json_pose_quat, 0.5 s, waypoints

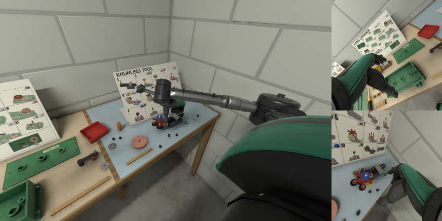R 437 -364 989, 2 -7 -100, 42 -90 7, 64, tips 15 -8 124, 15 99 126, 7 44 74, -10 40 66, -21 39 60. L 439 264 1102, 0 0 -100, -100 0 0, 96, tips 15 12 123, 21 -106 124, 4 -106 125, -13 -107 122, -28 -104 102. Base. Head -38 34. Camera 101 -54 1368, 61 -50 -61, -61 -79 4
{"right": {"position": [0.437, -0.364, 0.989], "rotation": [0.036, 0.976, 0.215, 0.003], "gripper": 0.064, "thumb": [0.015, -0.008, 0.124], "index": [0.015, 0.099, 0.126], "middle": [0.007, 0.044, 0.074], "ring": [-0.010, 0.040, 0.066], "little": [-0.021, 0.039, 0.060]}, "left": {"position": [0.439, 0.264, 1.102], "rotation": [0.000, 0.707, -0.707, 0.000], "gripper": 0.096, "thumb": [0.015, 0.012, 0.123], "index": [0.021, -0.106, 0.124], "middle": [0.004, -0.106, 0.125], "ring": [-0.013, -0.107, 0.122], "little": [-0.028, -0.104, 0.102]}, "base": [0.000, 0.000, 0.000], "head": [-0.657, 0.598]}

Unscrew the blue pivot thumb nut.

{"right": {"position": [0.477, -0.354, 0.980], "rotation": [0.015, 0.942, 0.335, 0.001], "gripper": 0.030, "thumb": [0.015, 0.016, 0.124], "index": [0.015, 0.076, 0.126], "ring": [-0.010, 0.039, 0.066]}, "head": [-0.654, 0.597]}
